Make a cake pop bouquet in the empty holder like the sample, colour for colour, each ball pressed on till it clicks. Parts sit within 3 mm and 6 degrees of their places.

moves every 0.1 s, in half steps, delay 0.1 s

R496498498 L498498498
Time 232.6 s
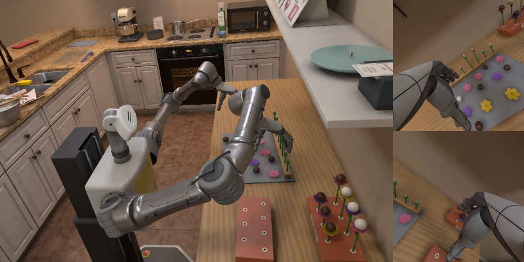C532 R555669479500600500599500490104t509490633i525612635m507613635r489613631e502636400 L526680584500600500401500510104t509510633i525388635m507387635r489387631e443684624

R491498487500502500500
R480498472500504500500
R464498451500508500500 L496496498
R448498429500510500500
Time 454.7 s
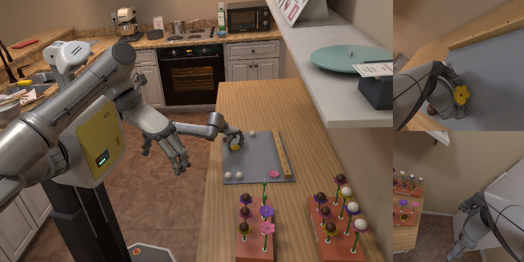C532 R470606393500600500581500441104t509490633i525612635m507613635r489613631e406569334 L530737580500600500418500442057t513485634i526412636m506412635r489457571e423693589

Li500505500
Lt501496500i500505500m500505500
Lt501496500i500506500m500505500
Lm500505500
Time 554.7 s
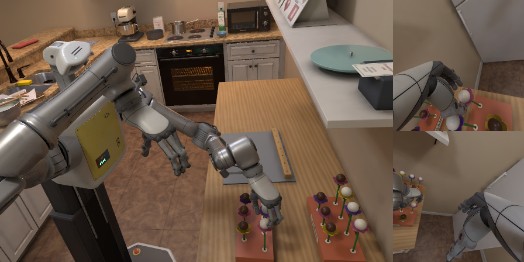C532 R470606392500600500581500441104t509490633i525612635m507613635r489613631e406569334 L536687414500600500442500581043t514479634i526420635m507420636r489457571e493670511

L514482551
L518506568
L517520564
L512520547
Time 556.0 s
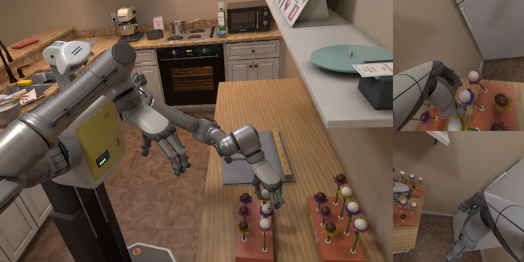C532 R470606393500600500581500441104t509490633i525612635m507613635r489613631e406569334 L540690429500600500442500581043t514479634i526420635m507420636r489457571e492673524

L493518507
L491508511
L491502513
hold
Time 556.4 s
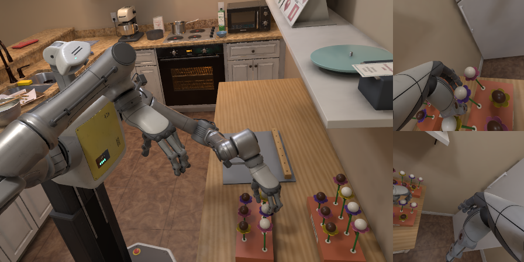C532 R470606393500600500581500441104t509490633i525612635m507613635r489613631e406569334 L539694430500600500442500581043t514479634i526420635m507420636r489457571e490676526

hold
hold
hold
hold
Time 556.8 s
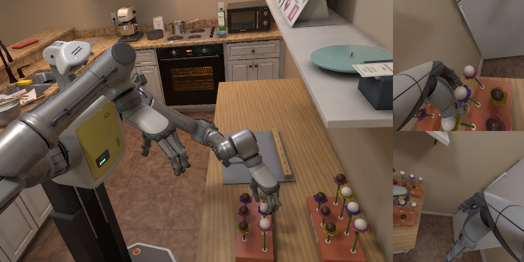C532 R470606393500600500581500441104t509490633i525612635m507613635r489613631e406569334 L538694431500600500442500581043t514479634i526420635m507420636r489457571e490676526

L497498506
L495498508
L497498506
hold
hold
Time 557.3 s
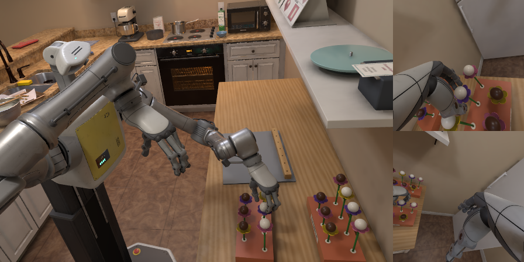C532 R470606393500600500581500441104t509490633i525612635m507613635r489613631e406569334 L538694431500600500442500581043t514479634i526420635m507420636r489457571e490676527

L498498502
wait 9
L496498504
hold
hold
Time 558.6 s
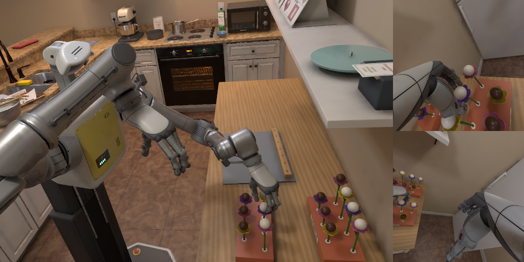C532 R470606393500600500581500441104t509490633i525612635m507613635r489613631e406569334 L538694431500600500442500581043t514479634i526420635m507420636r489457571e490676527

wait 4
L500496498
L502492496
L500478498
L500462502
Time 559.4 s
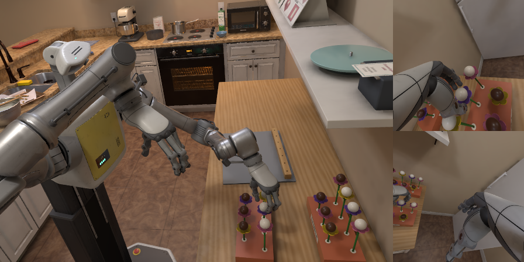C532 R470606393500600500581500441104t509490633i525612635m507613635r489613631e406569334 L538692431500600500442500581043t514479634i526420635m507420636r489457571e491675526

L503454514
L505456531
L512480551
L518506568
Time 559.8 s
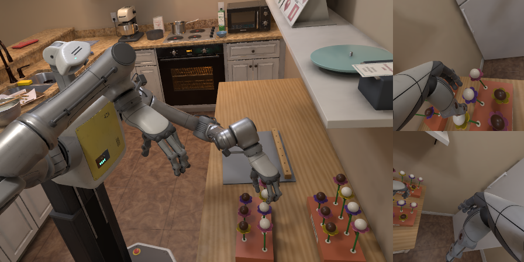C532 R469606392500600500581500441104t509490633i525612635m507613635r489613631e406569334 L540685436501600500442500581043t514479634i526420635m507420636r489457571e493672530

L517520562
L514520547
L506510525
hold
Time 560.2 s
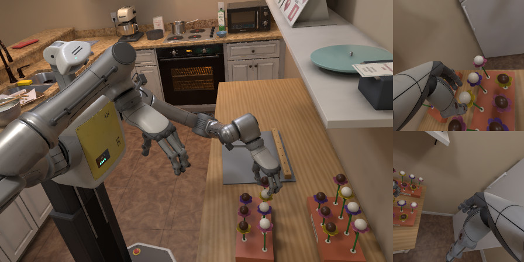C532 R470606393500600500581500441104t509490633i525612635m507613635r489613631e406569334 L543688446500600500442500581043t514479634i526420635m507420636r489457571e491673538

L498498500
hold
hold
hold
L498512502
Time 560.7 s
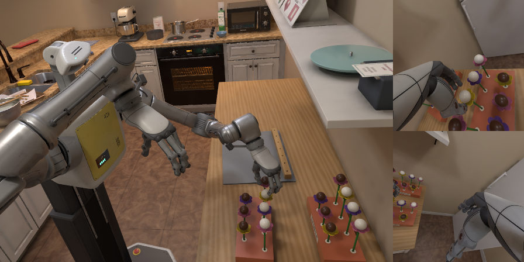C532 R470606393500600500581500441104t509490633i525612635m507613635r489613631e406569334 L543689446500600500442500581043t514479634i526420635m507420636r489457571e491673538

L496524502
L496524504
L495518506
L493510509
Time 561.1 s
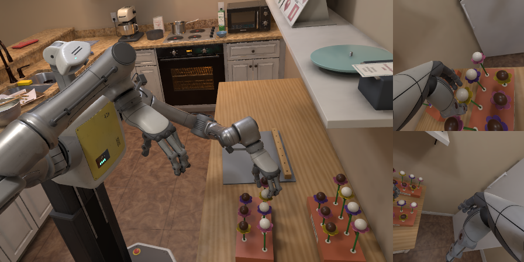C532 R470606393500600500581500441104t509490633i525612635m507613635r489613631e406569334 L543693447500600500442500581043t514479634i526420635m507420636r489457571e489676539

L491502513
L493498509
L496498504
hold
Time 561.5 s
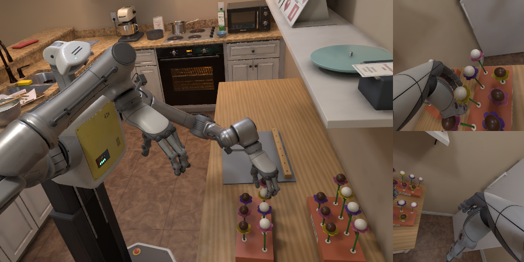C532 R470606393500600500581500441104t509490633i525612635m507613635r489613631e406569334 L542694448500600500442500581043t514479634i526420635m507420636r489457571e488676541

hold
hold
L496498504
L493498507
hold
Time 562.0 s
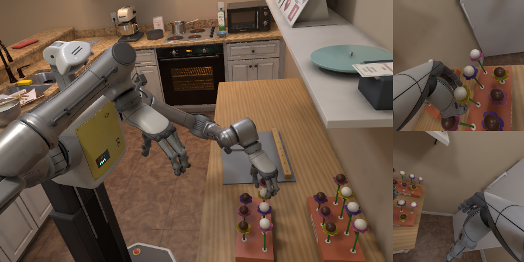C532 R470606393500600500581500441104t509490633i525612635m507613635r489613631e406569334 L541694449500600500442500581043t514479634i526420635m507420636r489457571e488677541

hold
hold
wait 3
L498496498
L500492496
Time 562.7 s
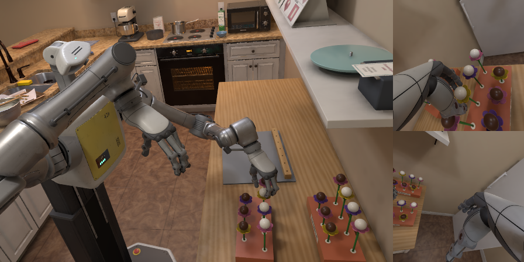C532 R470606393500600500581500441104t509490633i525612635m507613635r489613631e406569334 L541694449500600500442500581043t514479634i526420635m507420636r489457571e488677541

L500478496
L500462502
L503454514
L507456531
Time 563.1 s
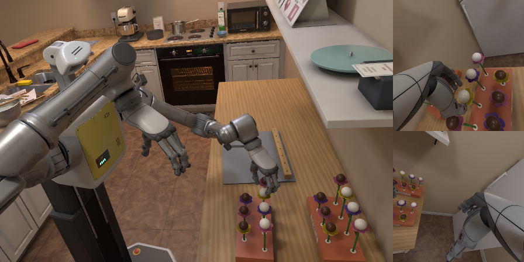C532 R470606393500600500581500441104t509490633i525612635m507613635r489613631e406569334 L542687449500600500442500581043t514479634i526420635m507420636r489457571e490673541

L514480551
L518506568
L515520562
L510518545
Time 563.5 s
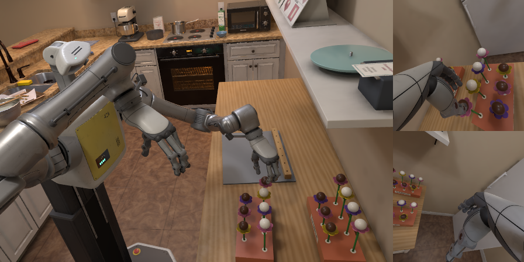C532 R470606393500600500581500441104t509490633i525612635m507613635r489613631e406569334 L545687461500600500442500581043t514479634i526420635m507420636r489457571e489672550

L504512524
hold
hold
L498498500
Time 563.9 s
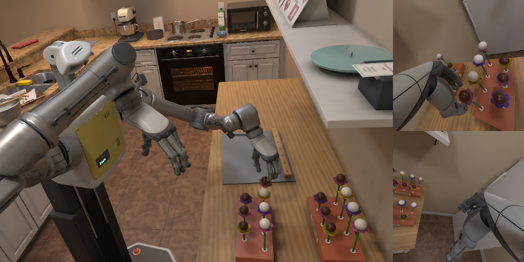C532 R470606393500600500580500441104t509490633i525612635m507613635r489613631e406569334 L546689464500600500442500581043t514479634i526420635m507420636r489457571e488673552

hold
hold
L498512502
L500524502
L498524504
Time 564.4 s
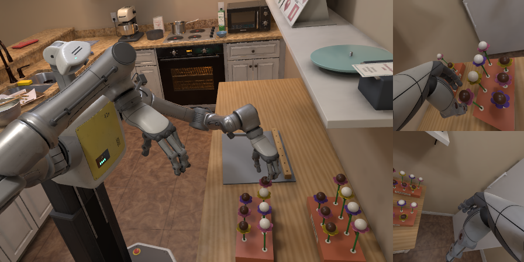C532 R470606393500600500581500441104t509490633i525612635m507613635r489613631e406569334 L546691464500600500442500581043t514479634i526420635m507420636r489457571e487674553

L495516506
L493508509
L491502511
hold
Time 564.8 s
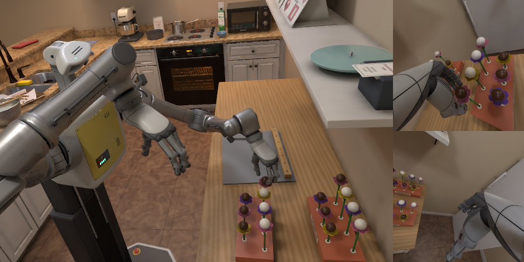C532 R470606393500600500581500441104t509490633i525612635m507613635r489613631e406569334 L545694466500600500442500581043t514479634i526420635m507420636r489457571e485675554

L496498504
hold
hold
hold
hold
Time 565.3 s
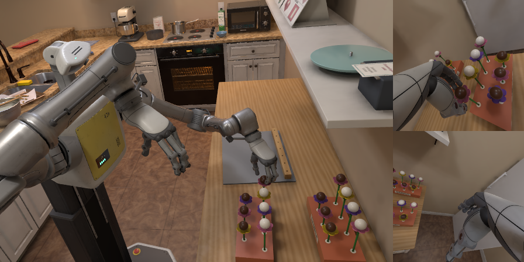C532 R470606393500600500581500441104t509490633i525612635m507613635r489613631e406569334 L545694466500600500442500581043t514479634i526420635m507420636r489457571e485676555

hold
L498498500
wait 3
L494498503
L492498505
hold
hold
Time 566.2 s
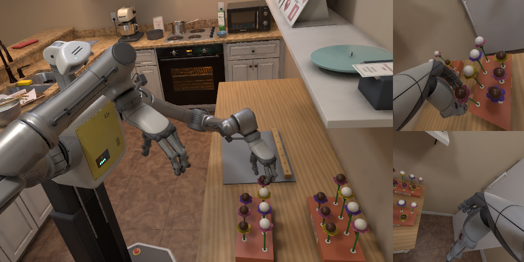C532 R470606393500600500581500441104t509490633i525612635m507613635r489613631e406569334 L544694467500600500442500581043t514479634i526420635m507420636r489457571e484676555

hold
hold
L498498502
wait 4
L500498504
hold
hold
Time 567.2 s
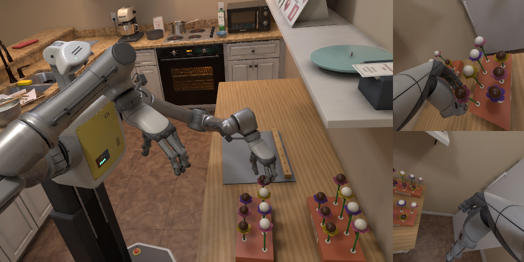C532 R470606393500600500581500441104t509490633i525612635m507613635r489613631e406569334 L544694467500600500442500581043t514479634i526420635m507420636r489457571e484676556

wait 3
L500498498
L501496494
L500490496
L498482500
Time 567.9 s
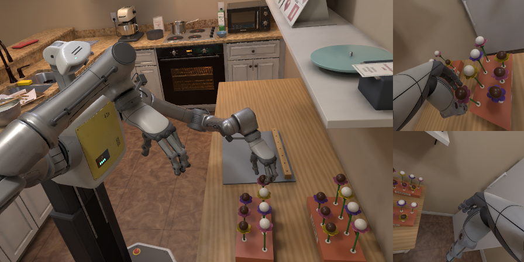C532 R470606393500600500581500441104t509490633i525612635m507613635r489613631e406569334 L544694466500600500442500581043t514479634i526420635m507420636r489457571e485675555

L498478502
L496476502
L494474505500496500500
L491474507500492500500
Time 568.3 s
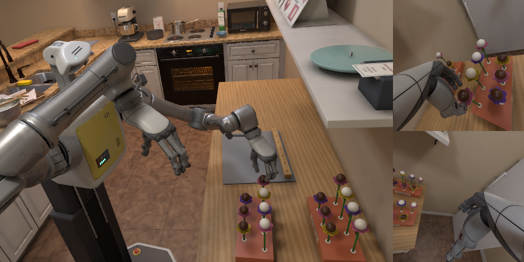C532 R470606393500600500581500441104t509490633i525612635m507613635r489613631e406569334 L544689466500600500441500581043t514479634i526420635m507420636r489457571e486673555

L487474507500484500500
L485474509500478500500
L483476511500472500500
L481478514500470500500
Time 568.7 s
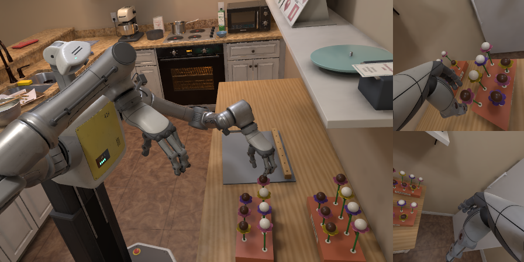C532 R470606393500600500581500441104t509490633i525612635m507613635r489613631e406569334 L542684468500600500431500572043t514479634i526420635m507420636r489457571e486674555

L479482516500468500500
L476484518500466500500
L474486520500464500500
L472488520502466500500
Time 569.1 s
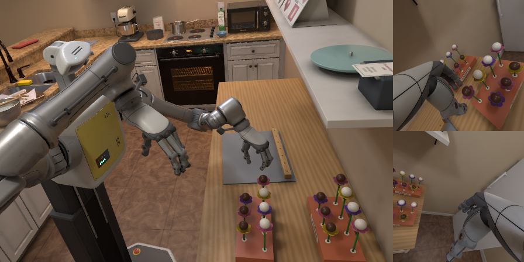C532 R470606393500600500581500441104t509490633i525612635m507613635r489613631e406569334 L537680472501600499415501553043t514479634i526420635m507420636r489457571e484676554

L472492518502468500500
L472494518502468502500e499506492
L474496518500470502500e504494502
L476498518502474500500e509484513
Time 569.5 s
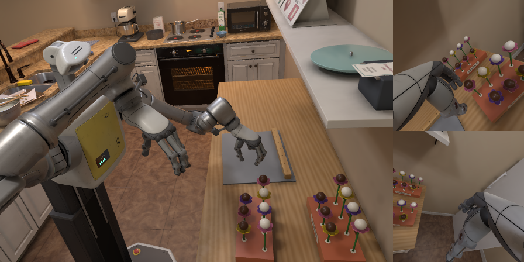C532 R470606393500600500581500441104t509490633i525612635m507613635r489613631e406569334 L532679475500600499405500530043t514479634i526420635m507420636r489457571e484677554

L481498516502480500500e509482513
L485498513500486500500e507486509
L489498507e504492504
Le504496498
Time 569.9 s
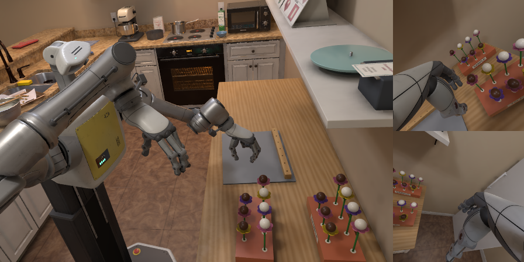C532 R470606393500600500581500441104t509490633i525612635m507613635r489613631e406569334 L528679478501600500401501517043t514479634i526420635m507420636r489457571e485675556

L498498500
hold
hold
L498488500500506498500t500502500i500498500m500498500e509480515
L496478498498514496500t499505500i500495500m500495500e513462531
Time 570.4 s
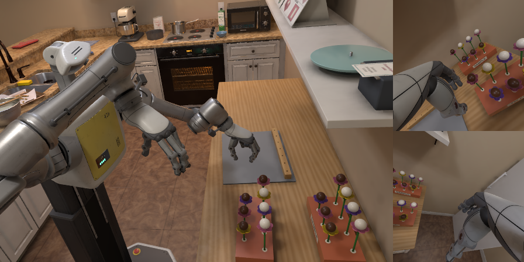C532 R470606393500600500581500441104t509490633i525612635m507613635r489613631e406569334 L528679478501600500402501517043t514479634i526420635m507419636r489457571e485673557

L494480495495522494500t499508500i500492500m500492500e505470535
L493492489493526491500
L493506483493528491500
L492520479493530489500
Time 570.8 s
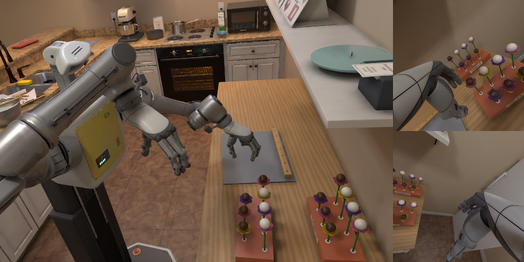C532 R470606393500600500581500441104t509490633i525612635m507613635r489613631e406569334 L528676476506600496406507533058t513486634i526412635m507412636r489457571e485670564

L490534475493532489500e467536515
L490546473493532489500e461542513
L490554473491532489500
L490560473491532489500
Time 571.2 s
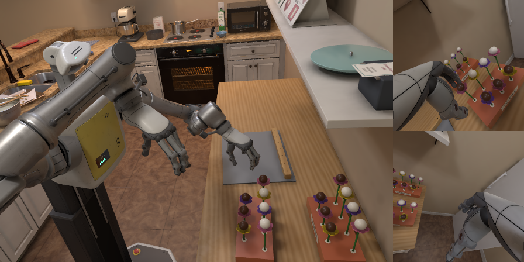C532 R470606393500600500581500441104t509490633i525612635m507613635r489613631e406569334 L527684470512599490417515554059t512487634i526411635m507411636r489457571e477677567

L490564473493532489500
L492564475493530489500
L492560477493526491500
L493554483493524491500
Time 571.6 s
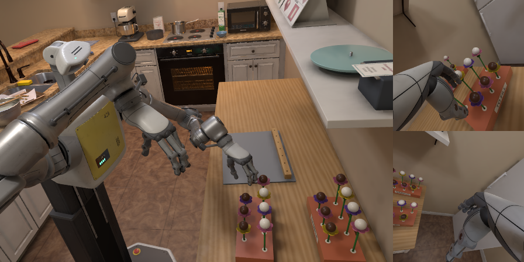C532 R470606393500600500581500441104t509490633i525612635m507613635r489613631e406569334 L525698464516597482433524571059t512487634i526411635m507411636r489457571e470682570

L495544490495520494500
L497532494496514496500
L496516498496508498500
L498506500
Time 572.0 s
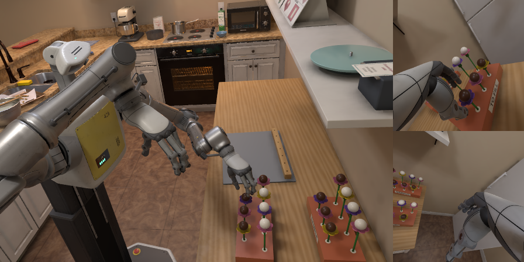C532 R470606393500600500581500441104t509490633i525612635m507613635r489613631e406569334 L525706461517596477444529577059t512487634i526411635m507411636r489457571e468683571

L498500502
hold
L498500500
L498508500
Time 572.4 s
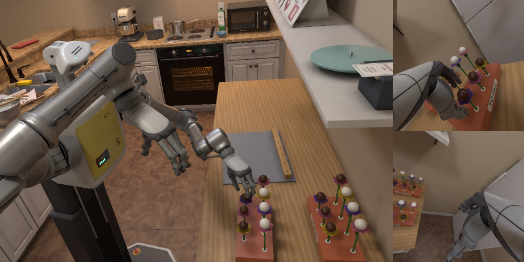C532 R470606393500600500581500441104t509490633i525612635m507613635r489613631e406569334 L525707461517595476445530578059t512487634i526411635m507411636r489457571e467684572

L498518500
L498522502
L498520504
L494512505
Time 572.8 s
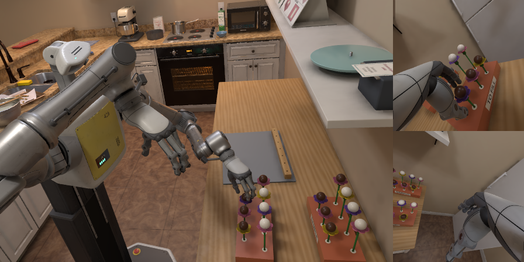C532 R470606393500600500581500441104t509490633i525612635m507613635r489613631e406569334 L525711461517595476445530578059t512487634i526411635m507411636r489457571e465685572

L491502507
hold
L498498504
hold
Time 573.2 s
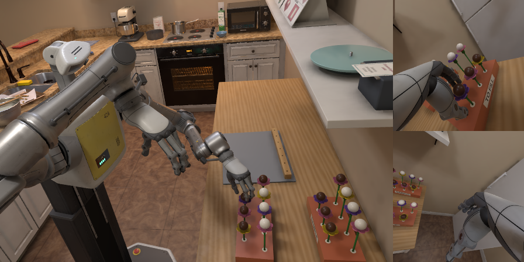C532 R470606393500600500581500441104t509490633i525612635m507613635r489613631e406569334 L524712462517595475445530578059t512487634i526411635m507411636r489457571e464686573

hold
hold
L498498502
L500498504
hold
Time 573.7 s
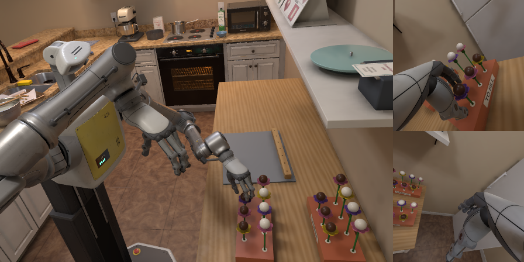C532 R470606393500600500581500441104t509490633i525612635m507613635r489613631e406569334 L524712463517595476445530578059t512487634i526411635m507411636r489457571e464685573

hold
hold
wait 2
L500498498
L500494496
